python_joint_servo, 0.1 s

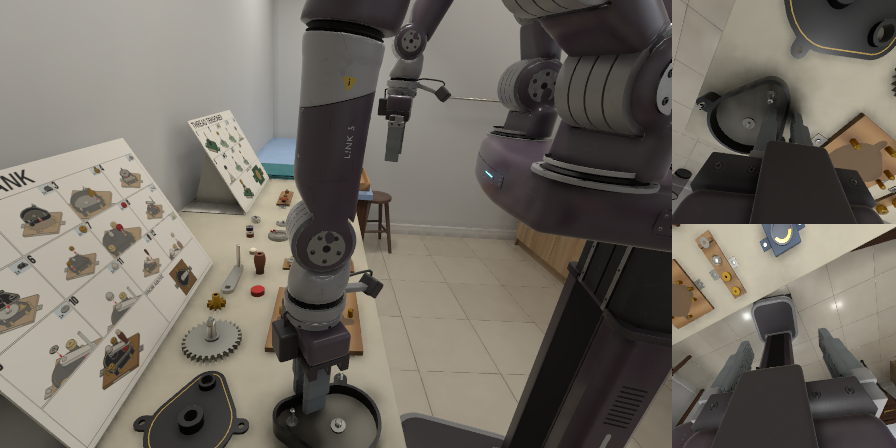R joints -12 6 19 128 0 27 12, 325 -131 251, 0 0 -100, 0 -100 0, 94. L joints 29 51 27 98 -2 3 13, 359 357 20, 1 1 -100, 66 -75 0, 22. Torso joints 839. Base. Camera 273 661 387, 20 -90 -38, -97 -24 7
right.servo_j([-0.213, 0.102, 0.332, 2.232, 0.000, 0.477, 0.213])
right.gripper.move(0.094)
left.servo_j([0.511, 0.888, 0.470, 1.714, -0.027, 0.059, 0.233])
left.gripper.move(0.022)
torso.move(0.839)
base.move(0.000, 0.000, 0.000)

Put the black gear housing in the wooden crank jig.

left.servo_j([0.512, 0.886, 0.471, 1.716, -0.029, 0.057, 0.235])
